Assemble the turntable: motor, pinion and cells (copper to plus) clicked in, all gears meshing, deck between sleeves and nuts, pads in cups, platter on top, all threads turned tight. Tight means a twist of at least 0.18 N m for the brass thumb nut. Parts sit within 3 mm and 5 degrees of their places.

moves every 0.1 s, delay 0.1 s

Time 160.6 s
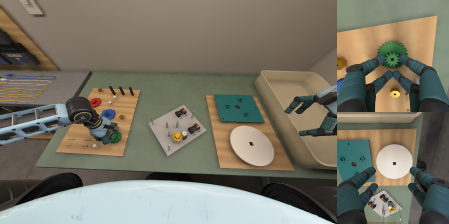C556 R603582292500600500495500400064t519460631i519540631m481540631r481460631e624558225 L426634301500600500478500402023t519519631i519479631m481493632r481506632e371556253

Lt500485493i500524489m500524485r500476485
L500499499i500523490
L503492501t500486494i500524489m500524485r500476485
L508484503i500524490m500524486
L522479508
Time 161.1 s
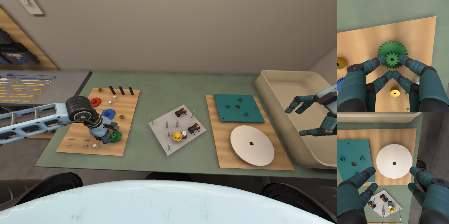C556 R603582292500600500495500400064t519460631i519540631m481540631r481460631e624558225 L427633301500600500478500402020t519517630i519481631m481495631r481505631e371556253

Re500500501 L538477512e513488543
L556477512500501500500e522483560
L568477507e534481569
L575479497500502500500e543482569
L578480490e552484566
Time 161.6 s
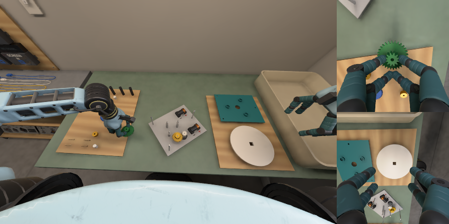C556 R603582292500600500495500400064t519460631i519540631m481540631r481460631e624558225 L447623305499600500477500403020t519517630i519481631m481495631r481505631e378551271

L579482489500502499500e559486561
L580484493500502499500e567489556
L577489497500502498500e568492546
L571494499
L555500500500501498500
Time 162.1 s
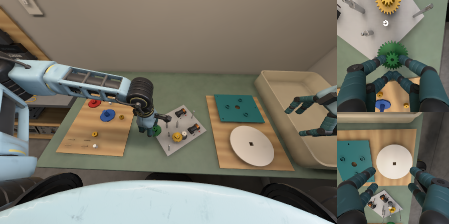C556 R603582291500600500495500400064t519460631i519540631m481540631r481460631e624558225 L480617303498600500474500403020t519517630i519481631m481495631r481505631e404545298

L538505500
L520505499
L508503499
hold
hold
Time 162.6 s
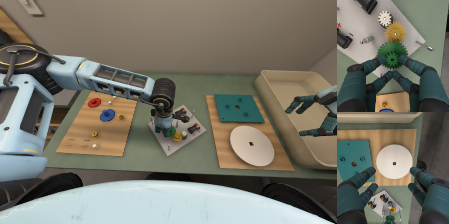C556 R603582291500600500495500400064t519460631i519540631m481540631r481460631e624559225 L493618303499600500474500404020t519517630i519481631m481495631r481505631e419545304

hold
hold
L499500499
L498500500
hold
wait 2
